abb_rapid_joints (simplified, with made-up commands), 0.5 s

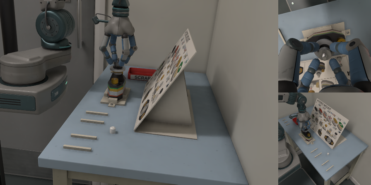R joints -67 72 -14 133 0 61 -35, 364 131 149, 0 0 -100, 86 50 0, 39, tips 0 -29 157, 29 0 158, 0 29 158, -29 0 158. Torso joints 593. Base. Camera 476 -888 430, -2 93 -37, 100 5 7
MoveAbsJ [-66.9,71.9,-13.9,132.9,0.2,61.0,-35.5], v10, fine, tool0;
g_MoveTo 39.4;
Set_thumb [0.0,-29.4,157.5];
Set_index [29.1,0.0,157.7];
Set_middle [0.0,29.0,157.6];
Set_ring [-29.3,0.0,157.5];
Set_torso [593.1];
Set_base [0.0,0.0,0.0];

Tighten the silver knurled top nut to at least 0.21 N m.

MoveAbsJ [-60.5,64.0,-18.0,136.4,0.0,61.5,-94.3], v80, fine, tool0;
g_MoveTo 39.3;
Set_thumb [0.0,-29.0,157.1];
Set_index [29.4,0.0,157.3];
Set_middle [0.0,29.3,157.2];
Set_ring [-29.1,0.0,157.1];
Set_base [0.1,0.0,0.0];
